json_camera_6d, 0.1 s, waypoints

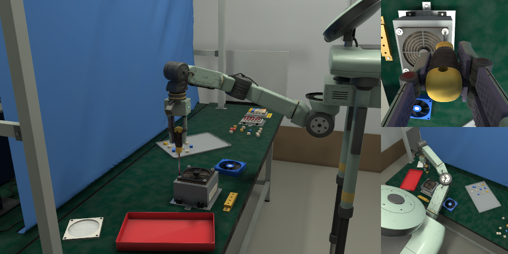R -44 39 1307, 2 95 32, -93 -10 34, 30. Base. Camera 712, -2 -95 -31
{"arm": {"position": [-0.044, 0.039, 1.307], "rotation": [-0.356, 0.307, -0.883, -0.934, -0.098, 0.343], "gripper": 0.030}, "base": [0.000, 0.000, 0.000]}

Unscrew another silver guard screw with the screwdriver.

{"arm": {"position": [-0.044, 0.040, 1.309], "rotation": [0.382, 0.283, -0.880, -0.924, 0.132, -0.359], "gripper": 0.021}, "base": [0.000, 0.000, 0.000]}
